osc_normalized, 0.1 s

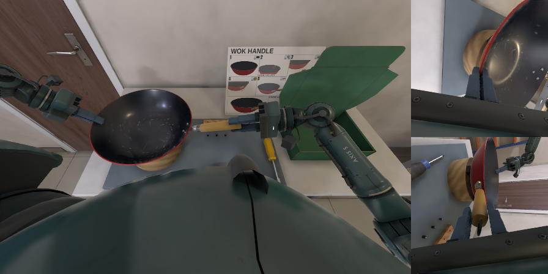R 397 -9 1019, -7 95 -32, -11 31 95, 29. L 349 437 986, 26 -49 -83, 12 -84 53, 3. Base. Head 12 55. Camera 99 15 1365, 56 12 -82, 21 -98 0

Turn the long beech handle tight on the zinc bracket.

[0.000, 0.000, 0.000, 0.000, 0.000, 0.000, 1.00, 0.000, 0.000, 0.000, 0.000, 0.000, 0.000, 0.99, 0.000, 0.000, 0.000, 0.000, 0.000]
